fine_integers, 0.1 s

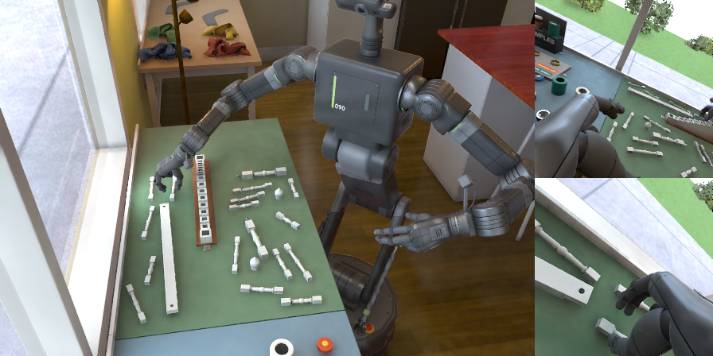R 405 -507 854, -5 -4 -100, 65 -76 0, 32, tips 15 23 124, 24 71 125, 7 70 125, -10 41 66, -22 39 60. L 366 297 1076, -22 -84 -50, -97 25 0, 96, tips 15 12 123, 23 -106 124, 6 -106 125, -10 -40 66, -22 -39 60. Base. Camera 1284 580 1893, -64 -48 -59, -60 80 0
40541,-50656,85384,29262,10812,-904,3250,1510,2300,12407,2365,7068,12516,652,7033,12514,-962,4063,6562,-2152,3902,5958,36591,29713,107610,13414,-17407,7745,9600,1511,1229,12299,2325,-10553,12429,596,-10617,12530,-974,-4019,6599,-2150,-3936,5961,0,0,0

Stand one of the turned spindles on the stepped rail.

40613,-50660,83638,29212,10938,-898,3260,1524,2245,12427,2376,7017,12526,659,7016,12540,-965,4021,6556,-2116,3896,5891,36621,29714,107599,13411,-17394,7742,9600,1505,1201,12308,2308,-10565,12424,600,-10619,12530,-976,-4022,6592,-2066,-3856,5915,-12,24,-1
